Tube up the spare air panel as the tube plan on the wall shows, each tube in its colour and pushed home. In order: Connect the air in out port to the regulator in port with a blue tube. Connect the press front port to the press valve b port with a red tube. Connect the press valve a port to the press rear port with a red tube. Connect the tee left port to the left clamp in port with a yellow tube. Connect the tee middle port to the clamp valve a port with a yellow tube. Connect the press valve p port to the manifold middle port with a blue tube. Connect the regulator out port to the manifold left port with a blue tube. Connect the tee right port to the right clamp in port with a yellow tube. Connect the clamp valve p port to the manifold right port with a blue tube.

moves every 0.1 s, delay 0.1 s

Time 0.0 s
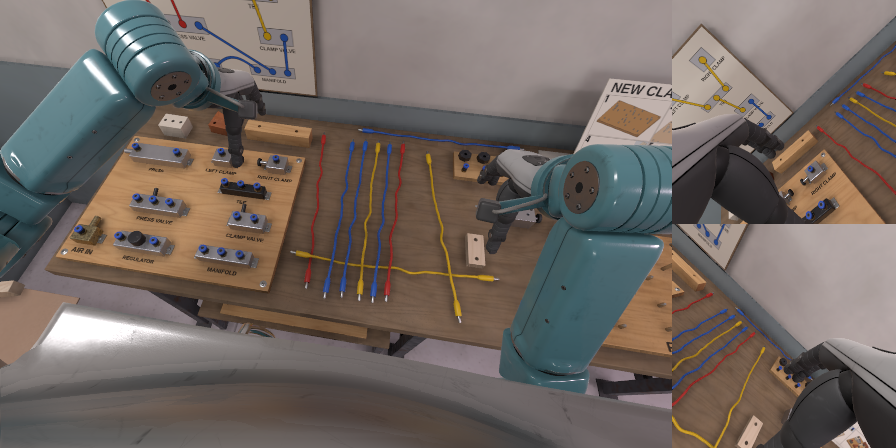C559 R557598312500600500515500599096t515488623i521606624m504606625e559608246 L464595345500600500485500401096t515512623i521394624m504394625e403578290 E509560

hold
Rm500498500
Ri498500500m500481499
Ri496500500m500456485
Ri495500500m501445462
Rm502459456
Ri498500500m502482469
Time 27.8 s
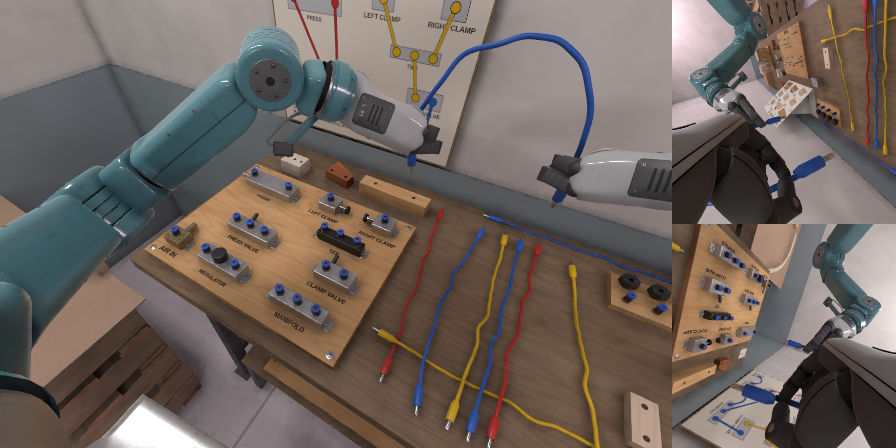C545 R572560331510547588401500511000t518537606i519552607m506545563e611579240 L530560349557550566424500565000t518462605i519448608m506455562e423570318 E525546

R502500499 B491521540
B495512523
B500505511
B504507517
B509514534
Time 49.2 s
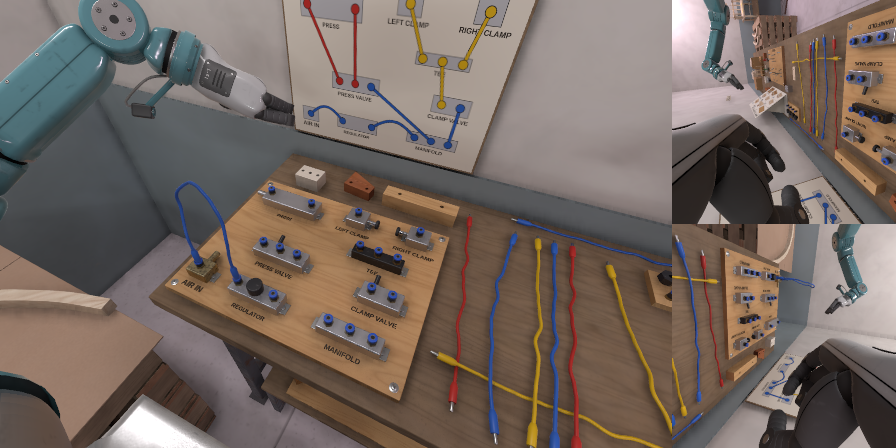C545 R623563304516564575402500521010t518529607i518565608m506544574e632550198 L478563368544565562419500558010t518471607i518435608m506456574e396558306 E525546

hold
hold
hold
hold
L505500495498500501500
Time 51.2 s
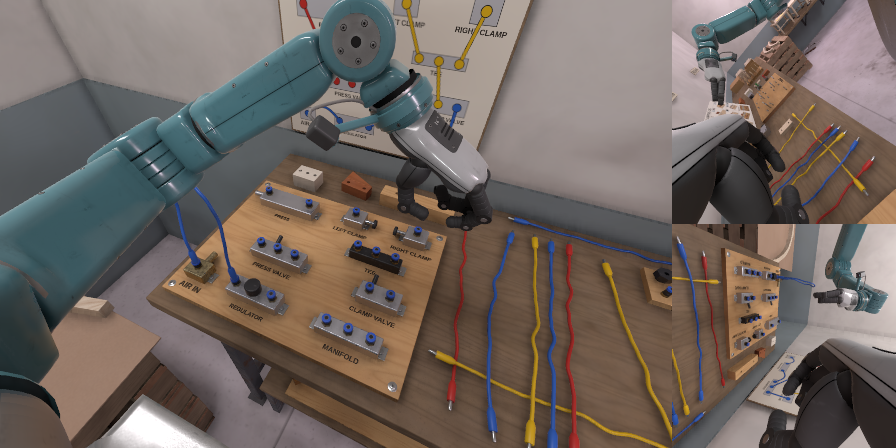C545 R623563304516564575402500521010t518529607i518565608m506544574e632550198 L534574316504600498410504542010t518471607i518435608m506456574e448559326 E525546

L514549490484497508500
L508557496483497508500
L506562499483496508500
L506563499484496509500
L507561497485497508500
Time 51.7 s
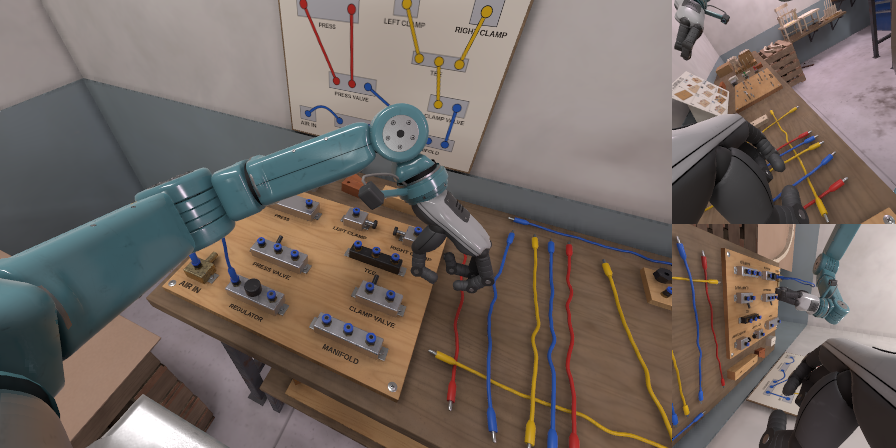C545 R623563304516564575402500521010t518529607i518565608m506544574e632550198 L539600312492595471407503536010t518471607i518435608m506456574e454571322 E525546

L509559494487498507500
L513556489491498505500
L518551484494498503500
L520544481
L520536481e521509486
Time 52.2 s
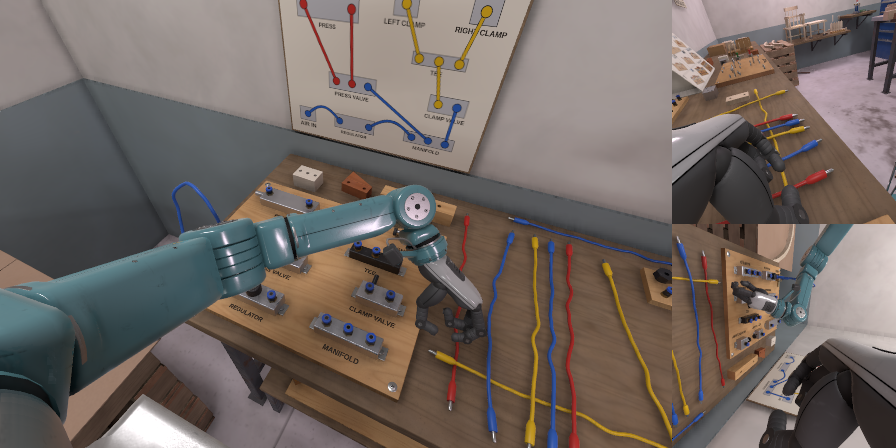C545 R623563304516564575402500521010t518529607i518565608m506544574e632550198 L547631305484586452405500533010t518471607i518435608m506456574e467584311 E525546

L516525485
L510515491
L505508496500500500500
hold
L500500500
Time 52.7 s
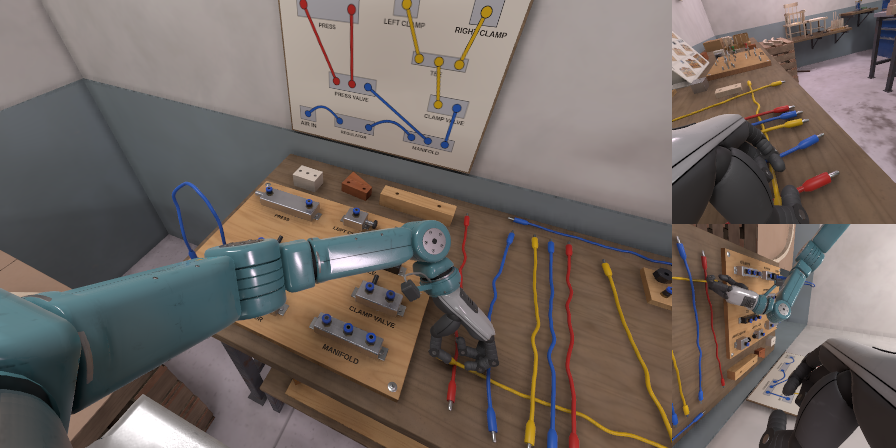C545 R623563304516564575402500521010t518529607i518565608m506544574e632550198 L551639300484587453406500533010t518471607i518435608m506456574e473586308 E525546

hold
hold
L500505498
L500512496499501501500
L500518495t500498499i500502499m500500499
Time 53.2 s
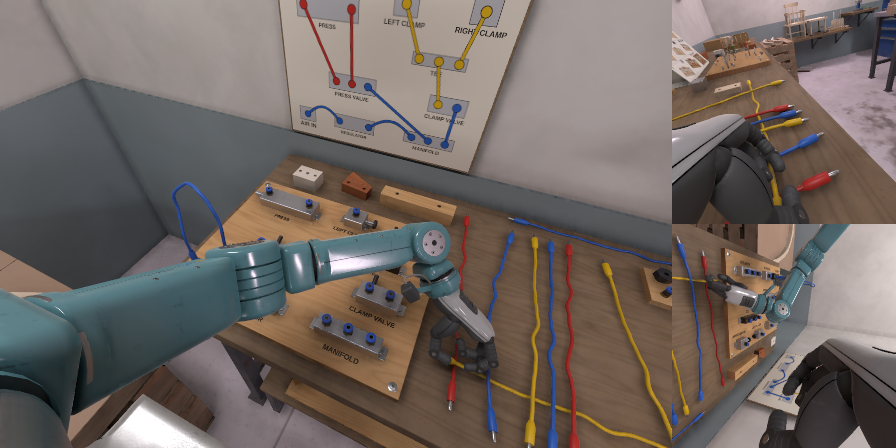C545 R623563304516564575402500521010t518529607i518565608m506544574e632550198 L551641299483586452406500533010t518471607i518435608m506456574e473587307 E525546

L500520495t500498500i500502500m499500500
L500518496t500497499i500503499m500500499
L500513497t500492497i501507497m500500497
Lt500499500i500501500m500500501
L498504500t500502501i500498501
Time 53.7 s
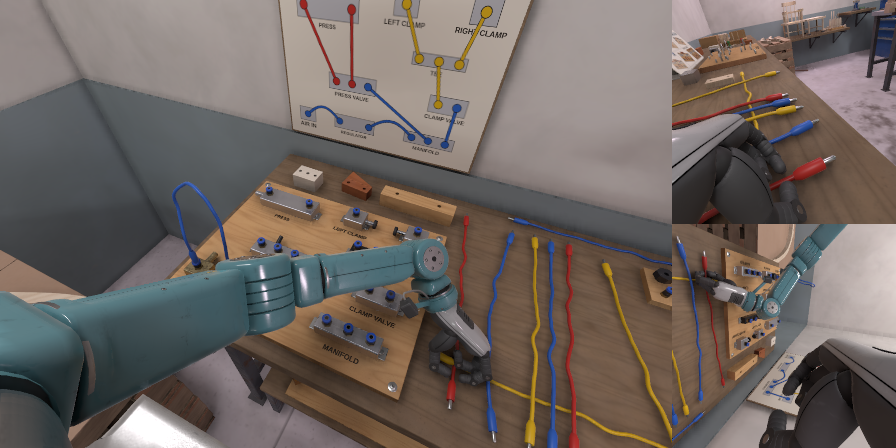C545 R623563304516564575402500521010t518529607i518565608m506544574e632550198 L552648298483586452406500533001t518465605i518441606m506456571e476588304 E525546

Li499496502
Lt500501501i500502501
Lt499497501i500504501
hold
Lt500496500i501505500
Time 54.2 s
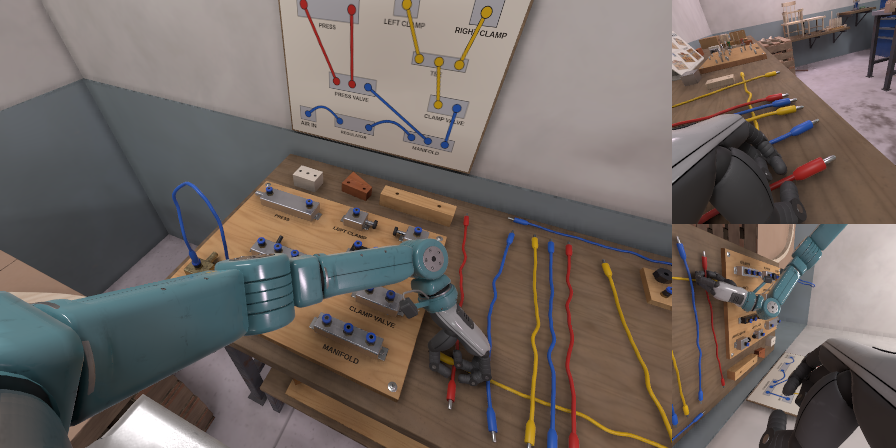C545 R623563304516564575402500521010t518529607i518565608m506544574e632550198 L552648298483586452406500533002t518465606i518441608m506457572e476588304 E525546

Li501505500
Li500505500
Lt499498500i500505500
Li500505500
Lt500497500
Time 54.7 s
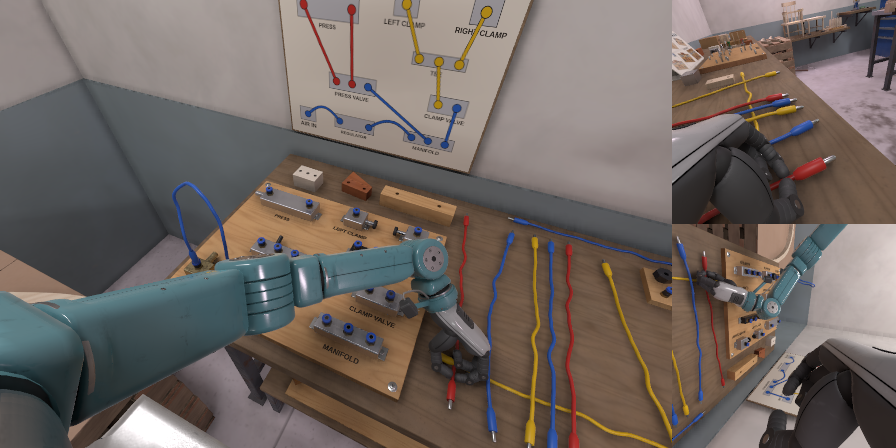C545 R623563304516564575402500521010t518529607i518565608m506544574e632550198 L552648298484586452406501533000t518463606i519446608m506457572e476588304 E525546

Lt500501500i501503499
Lt501491495i502509494m500499500
Lt502482489i504517488m500499498
Lt503476483i505522482m500500497
Lt503477484m500500497
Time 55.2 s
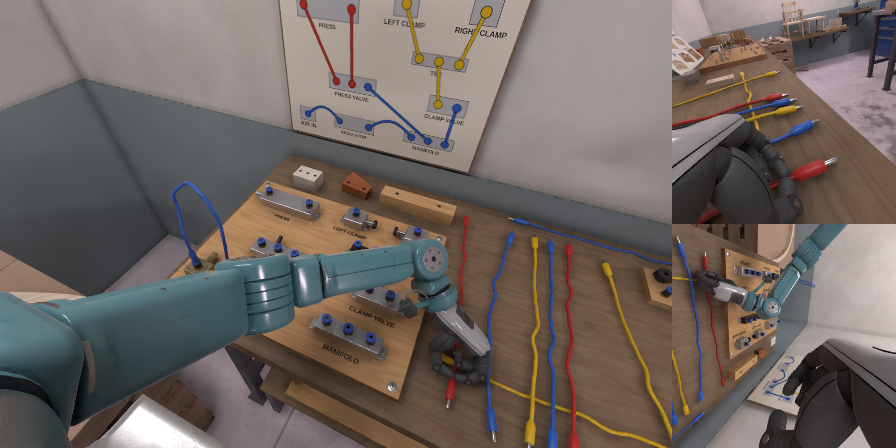C545 R623563304516564575402500521010t518529607i518565608m506544574e632550198 L552648298483586452406501533000t518462606i519447608m506456571e476588304 E525546

L498504500i505521483m500500497
Lm500500497
Lm500500497
Lm500500497
Lt503477484m500500497
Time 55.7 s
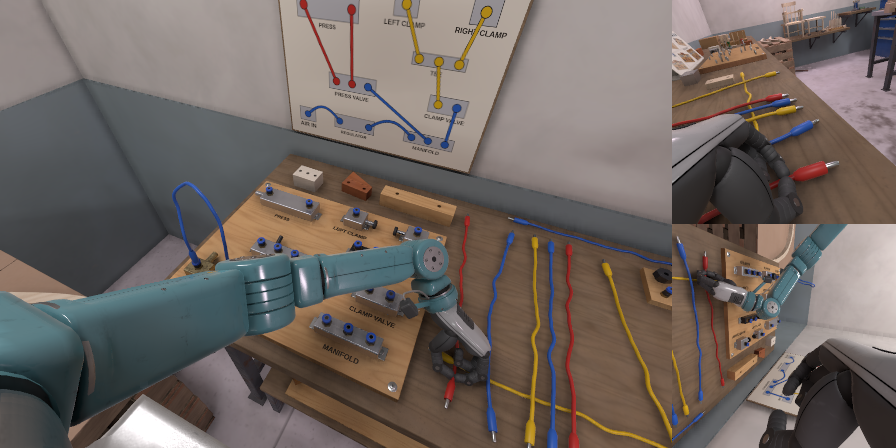C545 R623563304516564575402500521010t518529607i518565608m506544574e632550198 L552648298483586452406501534000t518462606i519447608m506455567e476588304 E525546

Lm500500497
Lm500500497
L498503500
L498501500
L498495501
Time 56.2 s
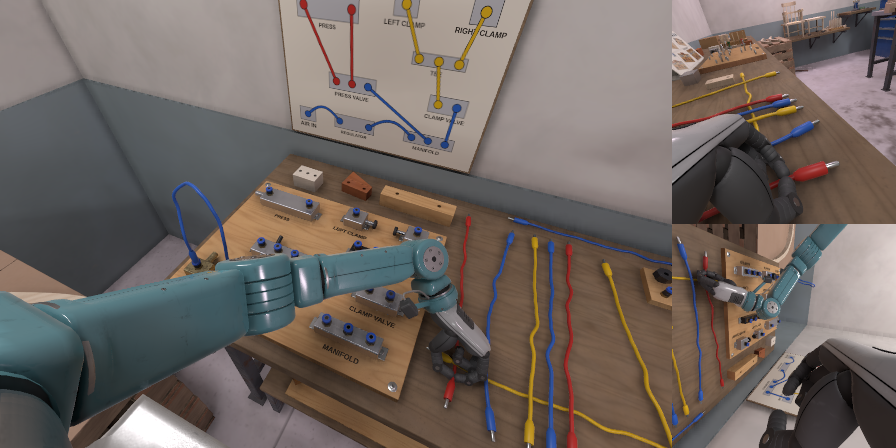C545 R623563304516564575402500521010t518529607i518565608m506544574e632550198 L552648298483586452406500533000t518462606i519447608m506455564e476588304 E525546

L499488502501501501500
L500476504504503500500t503479486i505520484m500500499
L501466505507505500500t502482489i504517488m500499498
R498502499 L502456506511507499500t501486492i503514491m500499498
R494504499501499500500 L503448507515509498500e497474522
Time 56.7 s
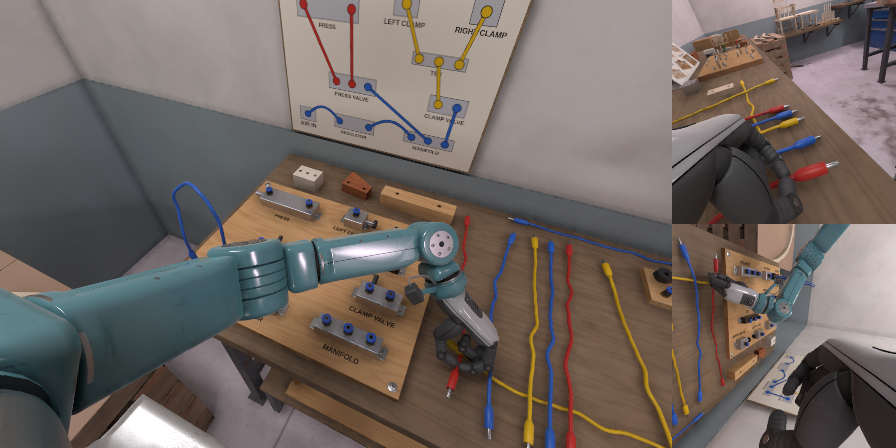C545 R623563304516564575402500521010t518529607i518565608m506544574e632550198 L552637300481589460408497538000t518462606i519447608m506454562e473586307 E525546

R486509497 L503443510520512498500t502483489i504517488m500501500e501466523
R479514496502498500500t500499500i500501500 L503440514523514498500t502481487i504519486m500501501e507460520
R470520493503497499500 L504440518525515498500t503478485i505520484e511457516
R461525492504496499500 L505442521526516498500t503476483i505522481e512455513
R456531492505495499500t500499500 L505445525526516498500
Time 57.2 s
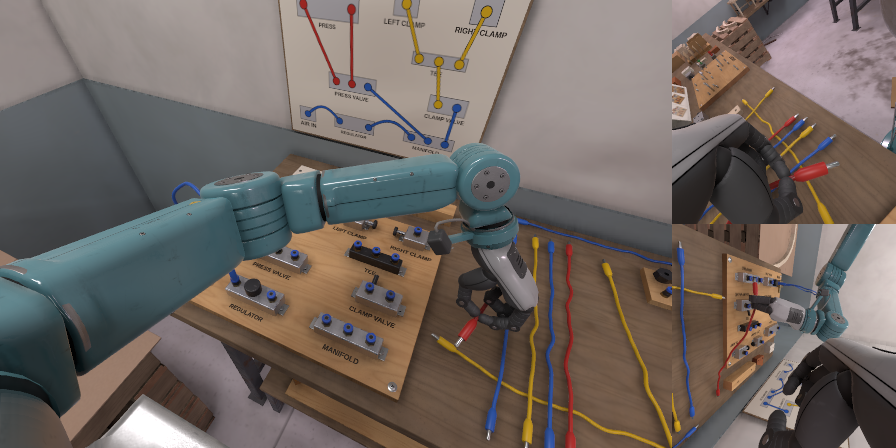C545 R610571301514561578402500517012t518528607i518566608m506544574e631550192 L553604310480598508420479556000t518462606i519447609m506455562e476563319 E525546

R454536494506494500500i500501500 L505446528526516498500t503478485i505521483
R456540497506494500500t500499500 L505447530527516498500t502482488i504518487m500499499
R460543500505494500500 L505448532527516497500t501486491i503515490
R466545505505495499500t500499500 L505448532526516497500t501488493i503512492
R473545509505495499500i499501500 L505449533526516498500
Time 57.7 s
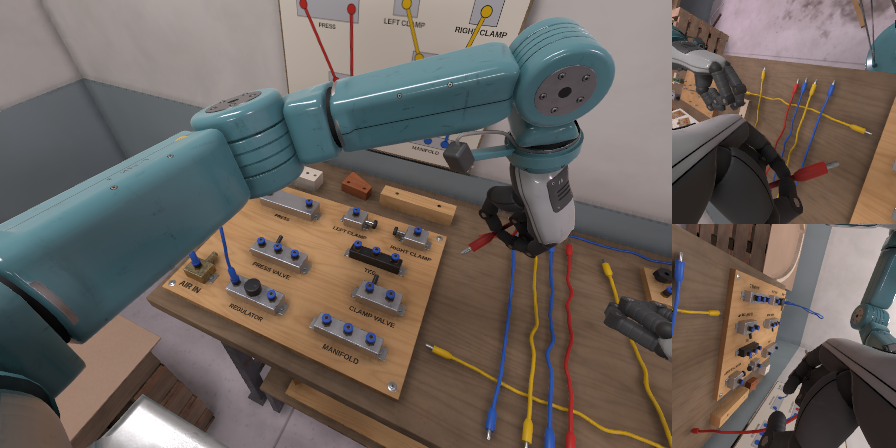C545 R588592300506552585400500508013t518527607i518567608m506544574e630558192 L556575328493582556436453561000t518462607i519447609m506454561e479542322 E525546

R479540510504496500500 L505449533527516498500m500501501
R485534509503497500500 L504449533527516497500
R490525507502497499500e495517509 L503451531526515497500e490472501
R493516504502498499500 L503455529524514498500t501486492i503514491e488476501
R497508502 L503462524520512498500t502484490i504516489e490483501
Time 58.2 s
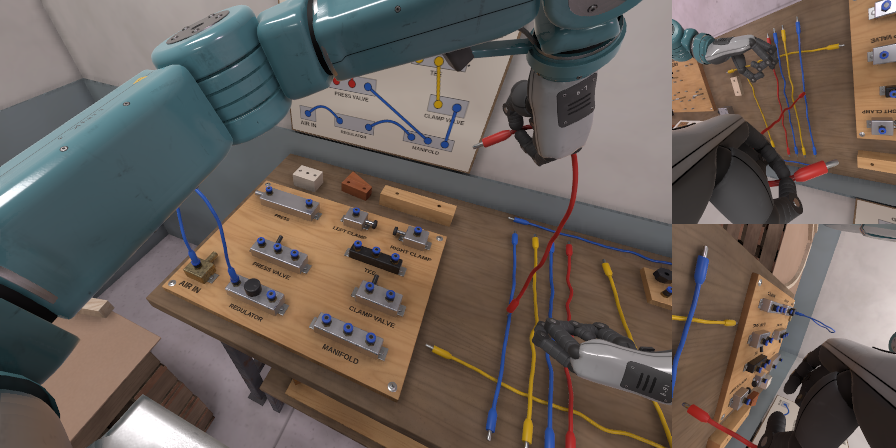C545 R581607304502547588400500502014t518527607i517568608m506544574e627569197 L559551344513552585449431551000t518462607i519447609m506455562e477529322 E525546

L503470520516509498500t502481488i504518487e491489501
L502478514512507499500t503480487i505519485
L501486509508504499500t502484490i504516489m500499500
L500494505504502499500t501488493i503512492
L500498502
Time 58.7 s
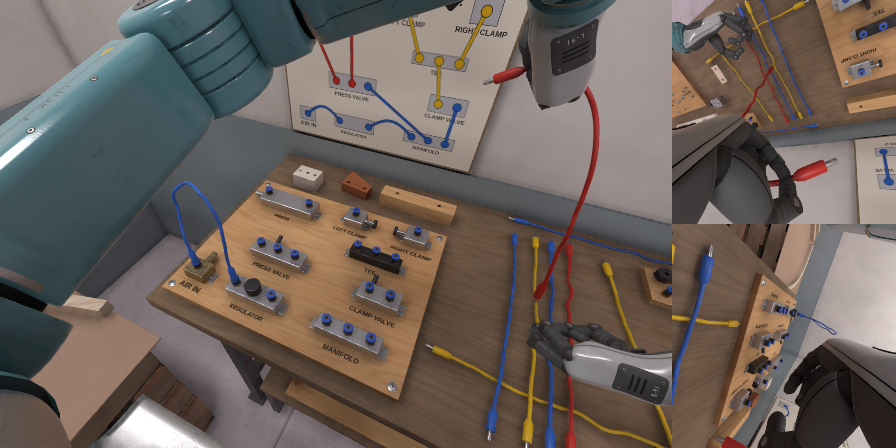C545 R580608305502547588400500502014t518527607i517568608m506544574e627570197 L560537352526531591453421540000t518462607i519447609m506455562e473523322 E525546

hold
hold
hold
Lm500501501
hold
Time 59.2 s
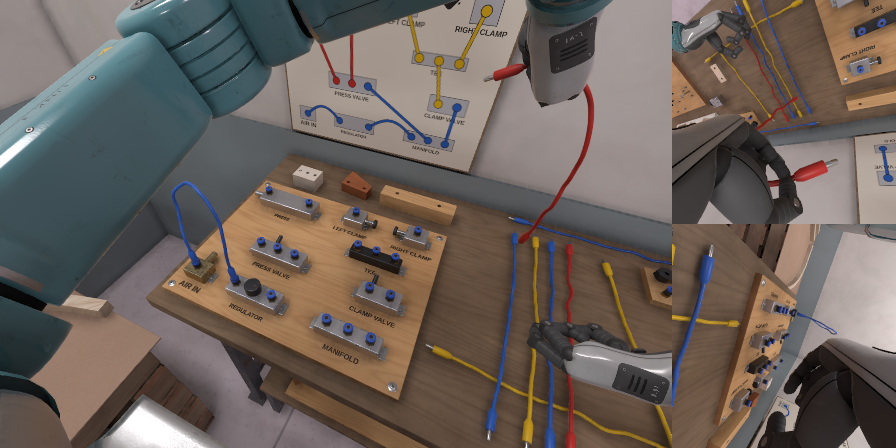C545 R580608305502547588400500502014t518527607i517568608m506544574e627570197 L560537353527530591453421540000t518462607i519447609m506455562e472523322 E525546

hold
hold
hold
hold
hold
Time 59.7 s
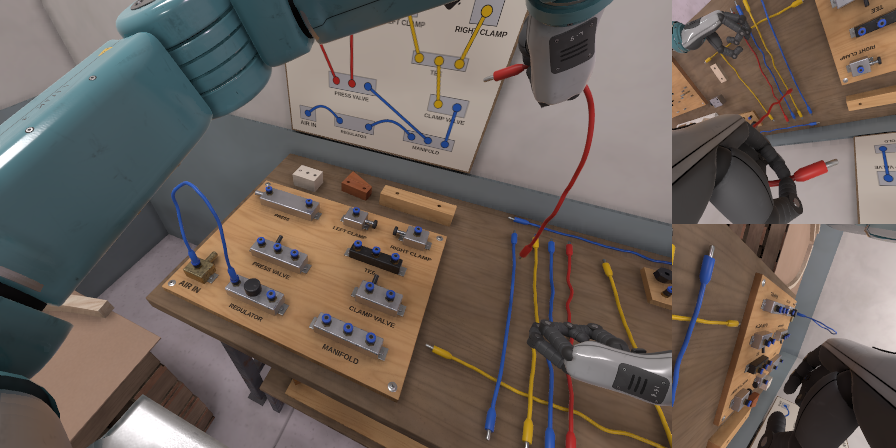C545 R580608305502547588400500502014t518527607i517568608m506544574e627570197 L560537353527530591453421540000t518462607i519447609m506455563e473523322 E525546

hold
hold
hold
hold
hold
